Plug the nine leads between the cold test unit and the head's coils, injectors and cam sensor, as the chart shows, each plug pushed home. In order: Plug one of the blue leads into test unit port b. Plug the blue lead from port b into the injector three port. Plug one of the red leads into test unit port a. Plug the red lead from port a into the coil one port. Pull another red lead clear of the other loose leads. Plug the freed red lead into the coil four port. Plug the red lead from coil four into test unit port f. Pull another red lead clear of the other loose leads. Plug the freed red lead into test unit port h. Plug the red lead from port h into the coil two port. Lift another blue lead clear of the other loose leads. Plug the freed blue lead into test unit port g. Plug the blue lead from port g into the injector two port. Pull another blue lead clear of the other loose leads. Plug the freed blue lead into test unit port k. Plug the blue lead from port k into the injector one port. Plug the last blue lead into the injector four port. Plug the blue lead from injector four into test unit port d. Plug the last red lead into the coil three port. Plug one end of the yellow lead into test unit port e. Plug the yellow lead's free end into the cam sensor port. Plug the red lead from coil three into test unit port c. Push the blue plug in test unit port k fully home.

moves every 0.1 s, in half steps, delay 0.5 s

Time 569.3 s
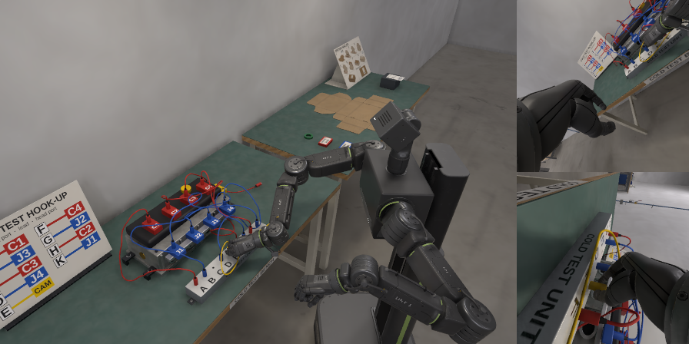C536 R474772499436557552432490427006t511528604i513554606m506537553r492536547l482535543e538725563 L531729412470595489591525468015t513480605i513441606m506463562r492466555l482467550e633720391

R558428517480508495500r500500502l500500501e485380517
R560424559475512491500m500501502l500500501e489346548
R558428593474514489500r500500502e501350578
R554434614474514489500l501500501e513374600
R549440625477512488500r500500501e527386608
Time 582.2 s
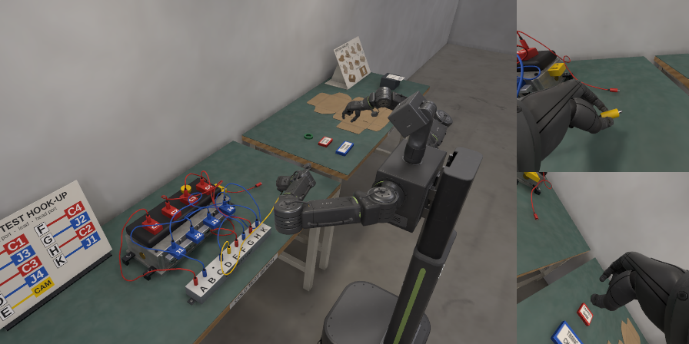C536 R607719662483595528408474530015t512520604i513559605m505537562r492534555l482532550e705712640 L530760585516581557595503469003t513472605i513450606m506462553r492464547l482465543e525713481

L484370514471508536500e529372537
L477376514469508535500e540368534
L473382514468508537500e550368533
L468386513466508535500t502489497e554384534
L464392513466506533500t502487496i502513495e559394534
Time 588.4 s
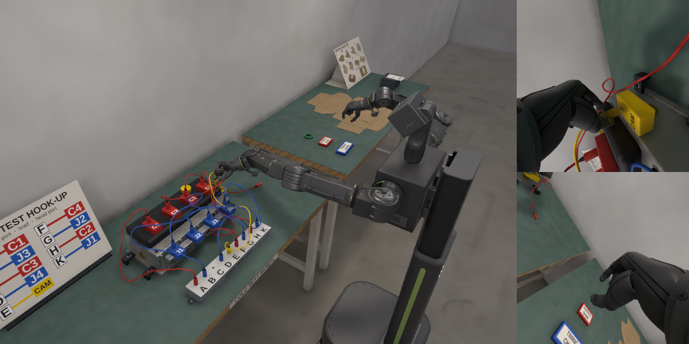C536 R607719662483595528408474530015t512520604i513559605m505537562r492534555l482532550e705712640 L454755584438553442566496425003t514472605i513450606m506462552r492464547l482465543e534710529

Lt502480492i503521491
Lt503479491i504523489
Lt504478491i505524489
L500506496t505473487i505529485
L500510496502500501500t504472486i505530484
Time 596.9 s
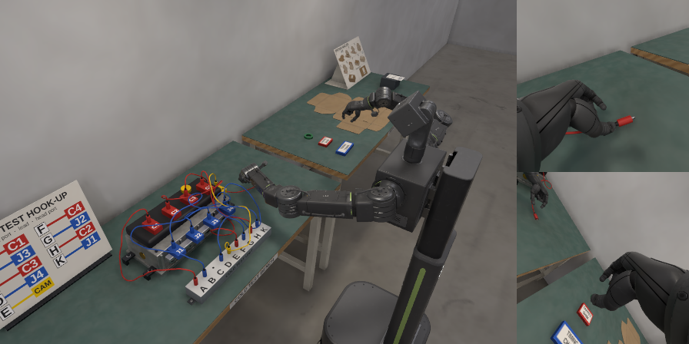C536 R607719662483595528408474530015t512520604i513559605m505537562r492534555l482532550e706712640 L493774611537585538571500430015t513480605i513441605m505464562r492466555l482467550e529725513

L521540515511504490500
L517536511
L512534507
L508530505
L508522503
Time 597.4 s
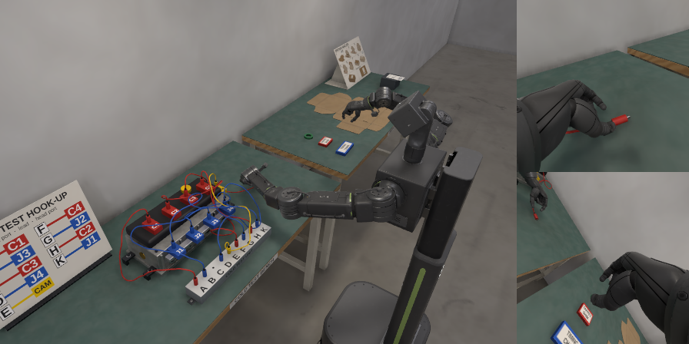C536 R607719662483595528408474530015t512520604i513559605m505537562r492534555l482532550e706712640 L496778614541582540570500428015t513480605i513441605m505464562r492466555l482467550e530728515

L504510500
hold
Lt499497500i500503500
Lt499495500i500505500
hold
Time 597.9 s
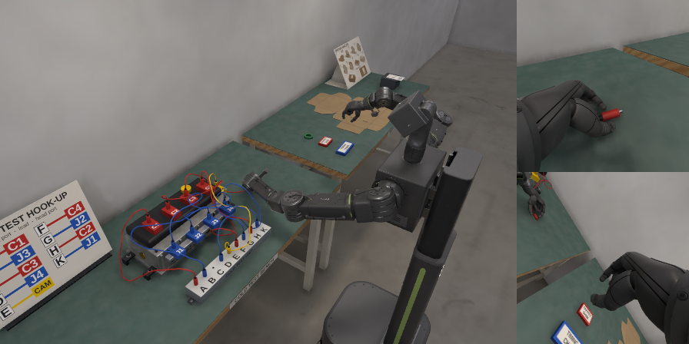C536 R607719662483595528408474530015t512520604i513559605m505537562r492534555l482532550e706712640 L498785616545579542569500427015t514480605i513442605m505464562r492466555l482467550e534735519

Lt498494500i500505500
Lt498495500i500506500
Lt498494500i500506500
Lt498494499i500507499
Lt498493499i500508499
Lt498495498i500506498
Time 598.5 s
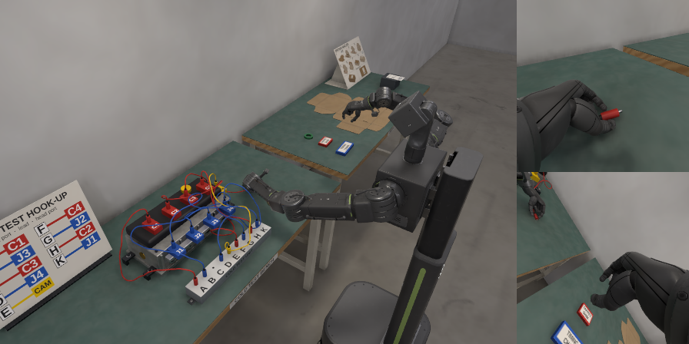C536 R607719662483595528408474530015t512520604i513559605m505537562r492534555l482532550e705712640 L499785617544579543569501427010t514476605i513444606m505464562r492466555l482467550e534736519

Lt500487495i502514495m500500498r500500498l500500499
Lt501479491i504522490m500500497l500500498
Lt501477490i504523490r500500497l501500498
Lm500500497l501500498
Lr500500498l501500498
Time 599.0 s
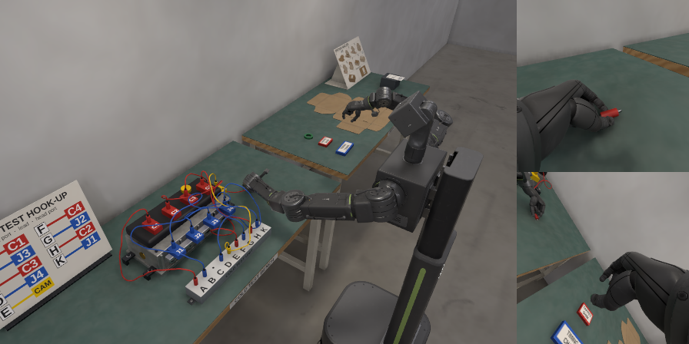C536 R607719662482595528408474530015t512520604i513559605m505537562r492534555l482532550e706712640 L499785617544579543569501427003t514471605i513448606m505464562r492466555l482467550e534736519

Lm500500497r500500498l500500498
hold
Lm500500497r500500498l500500498
hold
L502504497i504523490m500500498r500500498l500499498
L502490497
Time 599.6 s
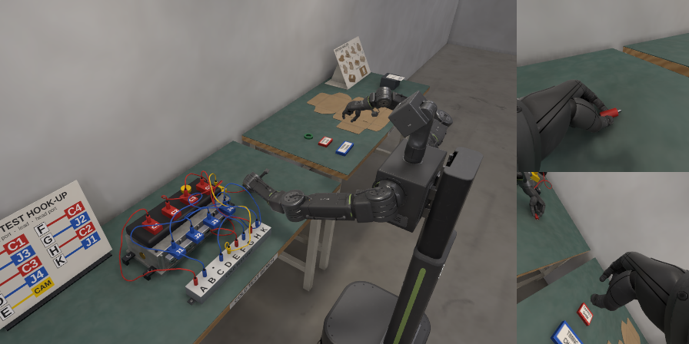C536 R607719662483595528408474530015t512520604i513559605m505537562r492534555l482532550e705712640 L499785617544579543569501427001t514470604i513449606m505463557r492466551l482467546e534736519

L502472497m500499498r500499498
L502448497e482466484
L502430497t501484494i503517493l500499499
L503428495t500490497i501511496r499499499
L501438494
L500458496t500487496i501514495
Lt501484494i503516494r500499500
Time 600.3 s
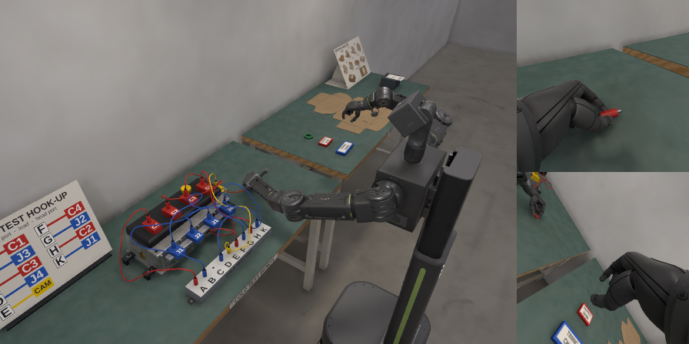C536 R607720662483595527408474530015t512520604i513559605m505537562r492534555l482532550e705712640 L499784617544579542569500427001t514470604i513449606m505463554r492466548l482466544e534735519

Lt501489496i502511496
hold
hold
hold
L502476504
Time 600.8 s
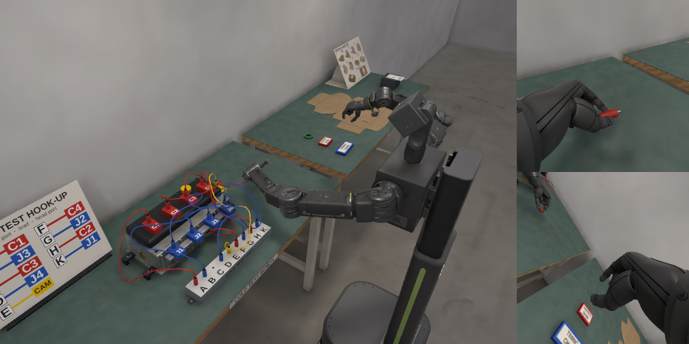C536 R607719662483595528408474530015t512520604i513559605m505537562r492534555l482532550e705712640 L499771617544579542569500428002t513471605i513449605m505462553r491465547l482465543e530727515

L503452511
L503420521501502503500
L505402526502504508500
L506398525503506511500e499446521
L506406520504508517500e499448513
L504414517504510517500
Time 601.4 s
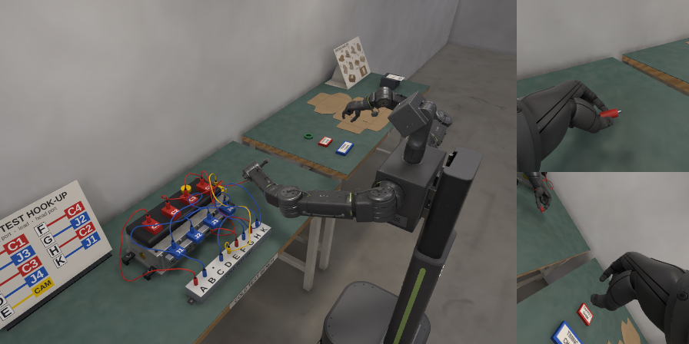C536 R607719662483595528408474530015t512520604i513559605m505537562r492534555l482532550e705712640 L499770617544579542569500427003t513471604i513449605m505462553r492464547l482465543e530726515

L503412514504510519500
L501396510505512526500
L499376506507516535500
L497364498507518542500
L495364492506518544500e502436497
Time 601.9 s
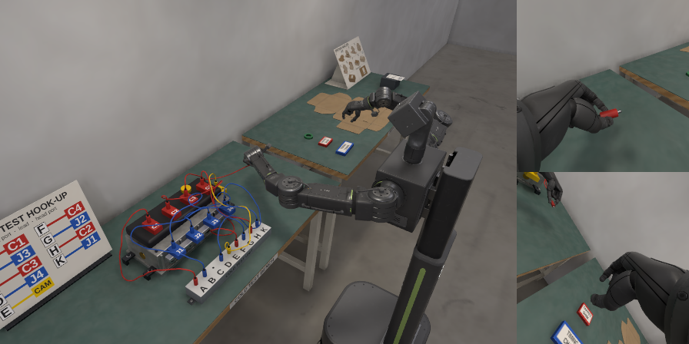C536 R607719662483595528408474530015t512520604i513559605m505537562r492534555l482532550e705713640 L499753622541581542567505426003t513471604i513449605m505462553r492464547l482465543e529717518

L492372486505518545500e503438492
L490378482505518545500e505442489
L490386478505516545500
L490390475505516545500
L489394472502514546500
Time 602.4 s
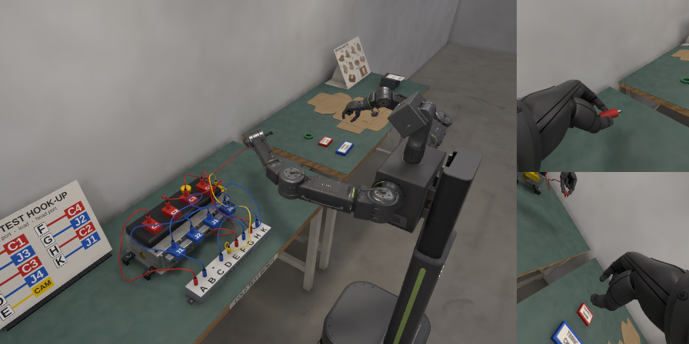C536 R607719662483595528408474530015t512520604i513559605m505537562r492534555l482532550e705713640 L499729624526587542555522419003t513471604i513449605m505462553r492464547l482465543e529705518

L488398469501514548500
L488400469501512548500
L488404467499512547500
L486406463499510547500
L486408458498510548500e508460476
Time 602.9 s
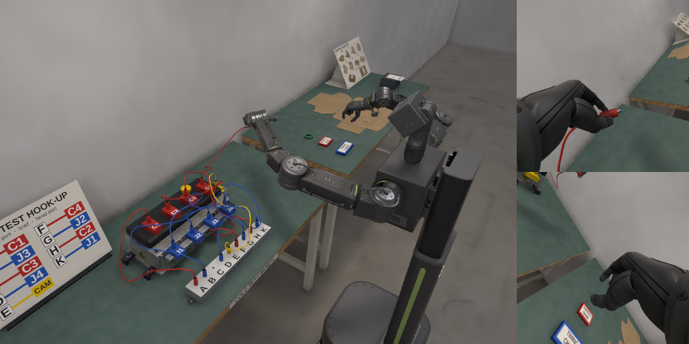C536 R607719662483595528408474530015t512520604i513559605m505537562r492534555l482532550e706712640 L496705621502590543535540415003t513471604i513449605m505462553r492464547l482465543e530694515

L485412456498508548500
L486412454495508549500
L484414450495508549500
L483416447494508548500
L481420443494506548500
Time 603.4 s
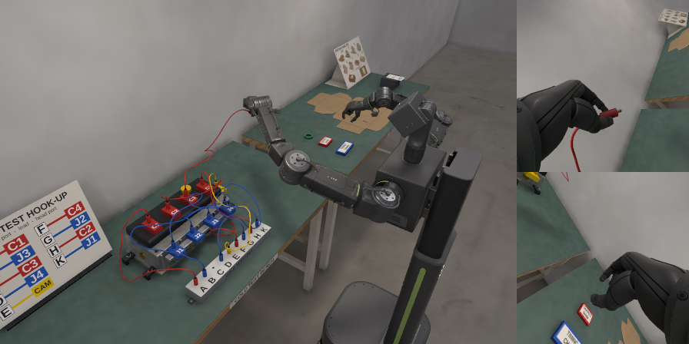C536 R607719662483595528408474530015t512520604i513559605m505537562r492534555l482532550e706712640 L492687616479587544515547413003t513471604i513449605m505462553r492464547l482465543e530688513

L480422438494504548500
L479424435494504548500
L480424431492504547500
L475426426489502548500e509474463
L474426420489500548500
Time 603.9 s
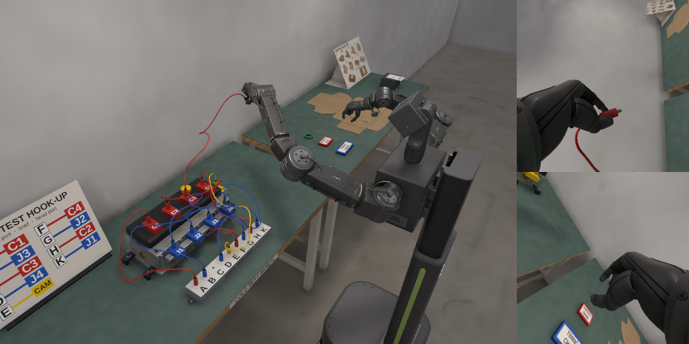C536 R607719662483595528408474530015t512520604i513559605m505537562r492534555l482532550e705712640 L488669607453576544493546412003t513471604i513449605m505462553r492464547l482465543e532681507

L473426415489500548500
L471428407489500548500
L467428397488500546500
L464430391488498546500
L470440397490498539500
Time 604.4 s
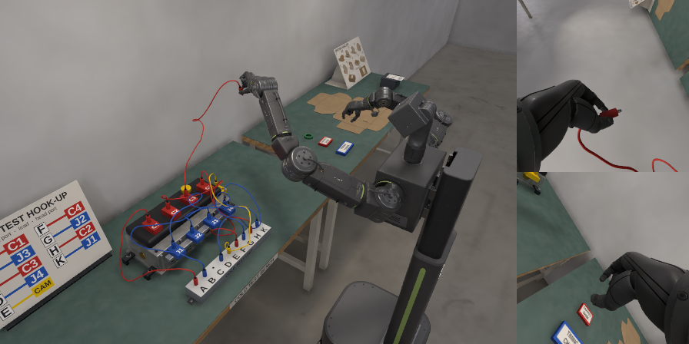C536 R607719662483595528408474530015t512520604i513559605m505537562r492534555l482532550e705712640 L482651593429557542475535410003t513471604i513449605m505462553r492464547l482465543e533675498

L474452409491498530500
L478462418492498524500
L479468424495498520500
L479472424496498514500e506494471
L480478422
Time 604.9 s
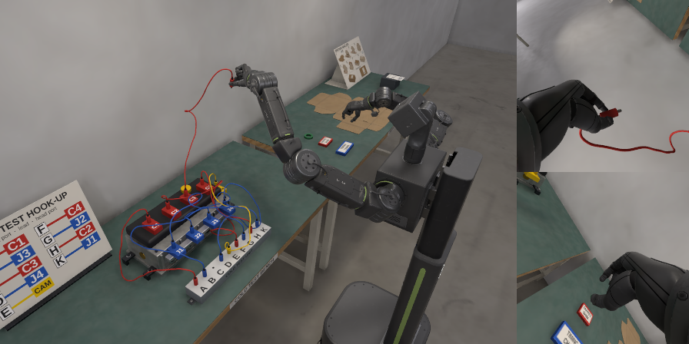C536 R607719662483595528408474530015t512520604i513559605m505537562r492534555l482532550e705712640 L474636573414533538466517408003t513471604i513449605m505462553r492464547l482465543e534673489

L480480419
L481482420
L481486420
L481492420
L481496420
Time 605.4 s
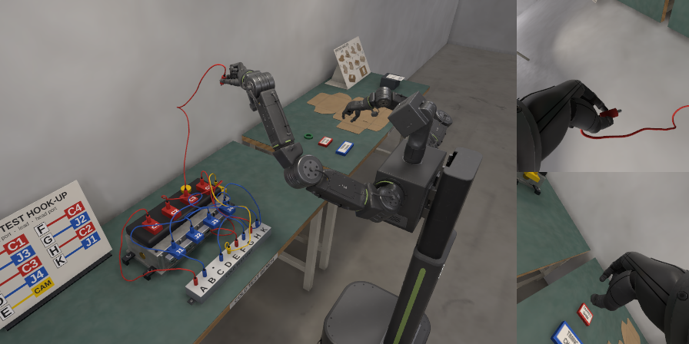C536 R607719662483595528408474530015t512520604i513559605m505537562r492534555l482532550e705712640 L469628557409522536465508407003t513471604i513449605m505462553r492464547l482465543e534672483

L482496416
L479498405
L477498396
L480500400
L483500414
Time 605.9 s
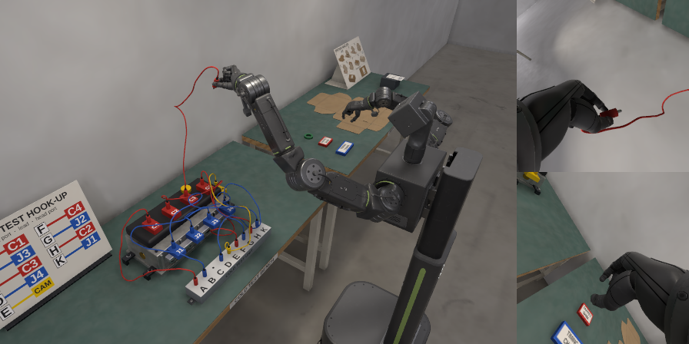C536 R607719662483595528408474530015t512520604i513559605m505537562r492534555l482532550e705712640 L465626541409521536465508407003t513471604i513449605m505462553r492464547l482465543e535672478

L490500444t501486496i502513496
L496498472t501484495i502515495
Lt501486496i502513496
Lt501489496i502511496
Li502512496
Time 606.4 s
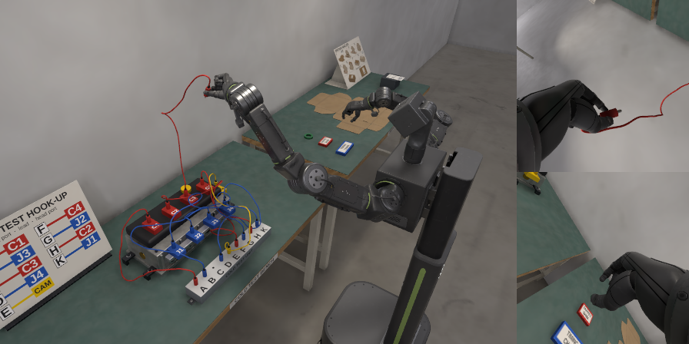C536 R607719661483595528408474530015t512520604i513559605m505537562r492534555l482532550e705712640 L460626522409521536465508407003t513471604i513449605m505462553r492464547l482465543e537671474

hold
hold
hold
hold
hold
